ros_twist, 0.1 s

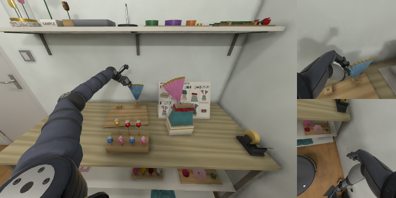R 331 -380 166, -41 11 -91, 88 -24 -42, 96, tips 15 -12 123, 21 106 124, 4 106 125, -13 107 122, -28 104 102. L 674 600 219, 33 -38 -87, -77 -64 -1, 2, tips 15 -38 125, 24 -54 126, 6 -54 126, -10 -40 59, -21 -40 53. Base. Head 34 32. Camera 125 51 569, 71 48 -52, 56 -83 0

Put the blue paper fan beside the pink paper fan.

right_twist: {linear: {x: 0.000, y: 0.000, z: 0.000}, angular: {x: 0.00, y: 0.00, z: 0.00}}
right_gripper: {position: 0.096}
right_thumb: {thumb_x: 0.000, thumb_y: 0.000, thumb_z: 0.000}
right_index: {index_x: 0.000, index_y: 0.000, index_z: 0.000}
right_middle: {middle_x: 0.000, middle_y: 0.000, middle_z: 0.000}
right_ring: {ring_x: 0.000, ring_y: 0.000, ring_z: 0.000}
right_little: {little_x: 0.000, little_y: 0.000, little_z: 0.000}
left_twist: {linear: {x: 0.002, y: -0.068, z: 0.129}, angular: {x: 0.04, y: 0.02, z: 0.04}}
left_gripper: {position: 0.000}
left_thumb: {thumb_x: 0.000, thumb_y: 0.000, thumb_z: 0.000}
left_index: {index_x: 0.000, index_y: 0.000, index_z: 0.000}
left_middle: {middle_x: 0.000, middle_y: 0.000, middle_z: 0.000}
left_ring: {ring_x: 0.001, ring_y: -0.009, ring_z: -0.012}
left_little: {little_x: -0.003, little_y: -0.008, little_z: -0.012}
cmd_vel: {linear: {x: 0.000, y: 0.000}, angular: {z: 0.00}}
head: {pan: 0.00, tilt: 0.00}
